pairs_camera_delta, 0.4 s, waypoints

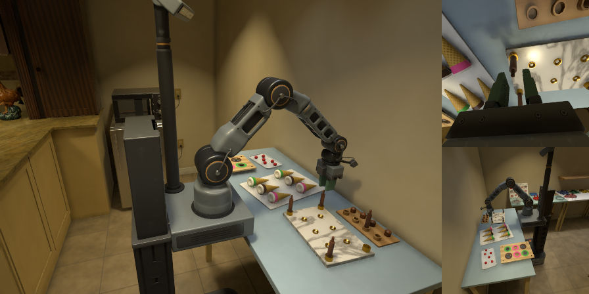R 436 158 1049, 0 93 37, 31 35 -88, 27. Base. Camera 1522, 1 -93 -37

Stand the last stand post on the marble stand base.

position x=+107 y=+36 z=-102 rotation rx=+0.1 ry=+15.4 rz=+6.4 grip=+7 | base forward=+0 left=+0 turn_left=+0.0
